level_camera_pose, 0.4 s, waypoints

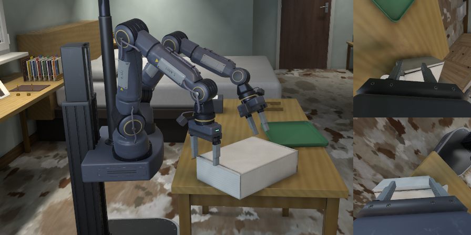R 75 530 1264, 0 100 0, -62 0 78, 90. L 306 534 1525, 31 87 -39, 54 -50 -68, 50. Base. Camera 643, -1 30 96, 100 4 0
R519633566500600500438500578090 L576633631531587461554450432050 B500500500

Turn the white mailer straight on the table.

R519639566501600500437501578090 L578639628530587461555451433050
